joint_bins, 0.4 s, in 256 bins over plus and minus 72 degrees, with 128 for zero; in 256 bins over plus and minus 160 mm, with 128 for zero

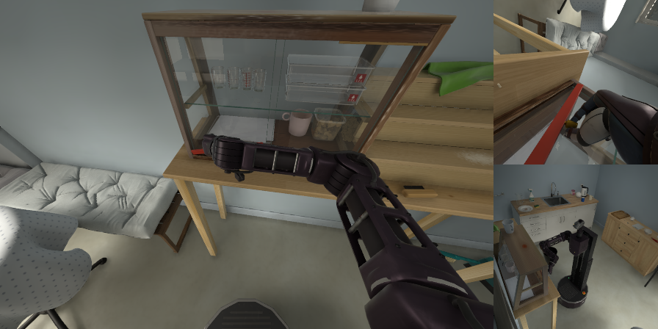R joints 79 16 -81 107 -156 72 161, 569 80 1107, 89 -25 -38, 16 95 -27, 2, tips 13 29 105, 13 50 106, 6 37 56, -8 34 50, -18 34 45. Torso joints 723. Base. Head 0 45. Camera 133 -1 1447, 71 0 -71, 0 -100 0

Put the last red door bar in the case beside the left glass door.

126 128 128 122 127 121 125 1 128 128 128 128 128 128 128 128 128 128 128 128 128 128 128 128 128 128 128 128 128
